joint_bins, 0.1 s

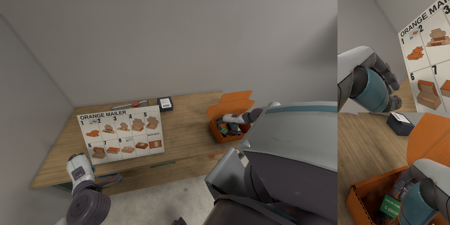R joints 105 132 -125 118 86 -27 -22, 217 -653 884, 0 0 -100, 100 3 0, 53, tips 21 21 153, 30 94 155, 6 94 155. L joints 40 44 -69 137 -33 -88 78, 535 93 982, 61 6 -79, -79 -7 -61, 13, tips 21 -42 153, 30 -75 154, 6 -75 154. Torso joints 542. Base. Head -42 45. Camera 124 -54 1523, 53 -47 -71, -67 -74 0

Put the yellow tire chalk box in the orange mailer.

127 129 130 129 129 127 128 113 128 128 128 128 128 128 128 128 128 128 128 128 128 128 128 128 27 128 128 128 128 128 128 128 128 128 128 128 128 128 128 128
